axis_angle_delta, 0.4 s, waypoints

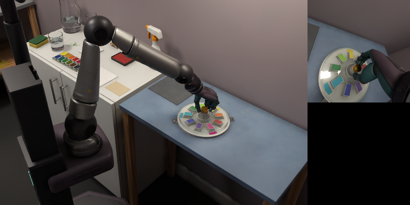R 566 -80 67, -1 0 -100, 98 -22 -1, 32, tips 15 24 124, 24 71 126, 6 71 125, -10 40 58, -22 42 52. Base. Camera -180 -966 1006, 39 68 -62, 87 -50 0

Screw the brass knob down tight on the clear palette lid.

position: 0.1 0.0 0.2; rotation: 0.01 -0.02 1.00 43.2; gripper: 3.6; thumb: 0.0 -0.3 0.0; index: 0.0 0.1 0.0; middle: 0.0 0.1 0.1; ring: 0.0 -0.1 0.6; little: 0.0 -0.1 0.5
base: 0.0 0.0 0.0
